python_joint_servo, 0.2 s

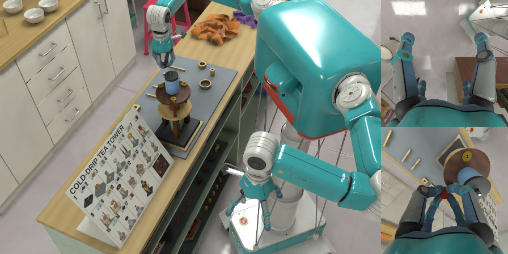R joints 66 74 -57 109 93 -94 1, 429 -341 1147, -1 -1 -100, 67 74 -2, 13, tips 0 -12 123, 12 0 122, 0 14 123, -14 0 122. L joints 58 82 -37 109 98 -105 131, 405 398 1213, 0 0 -100, 0 -100 0, 126, tips 0 73 123, 73 0 123, 0 -73 123, -73 0 123. Torso joints 602. Base. Camera 710 884 2118, -20 -65 -73, -94 34 -5
right.servo_j([1.149, 1.295, -0.989, 1.898, 1.627, -1.640, 0.012])
right.gripper.move(0.013)
right.move_thumb(0.000, -0.012, 0.123)
right.move_index(0.012, 0.000, 0.122)
right.move_middle(0.000, 0.014, 0.123)
right.move_ring(-0.014, 0.000, 0.122)
left.servo_j([1.005, 1.423, -0.653, 1.895, 1.708, -1.829, 2.295])
left.gripper.move(0.126)
left.move_thumb(0.000, 0.073, 0.123)
left.move_index(0.073, 0.000, 0.123)
left.move_middle(0.000, -0.073, 0.123)
left.move_ring(-0.073, 0.000, 0.123)
torso.move(0.602)
base.move(0.000, 0.000, 0.000)

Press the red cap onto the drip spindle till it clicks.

right.servo_j([1.236, 1.210, -0.975, 1.918, 1.666, -1.713, 0.137])
right.gripper.move(0.001)
right.move_thumb(0.000, 0.004, 0.113)
right.move_index(-0.010, 0.000, 0.108)
right.move_middle(0.000, -0.009, 0.109)
right.move_ring(0.007, 0.000, 0.110)
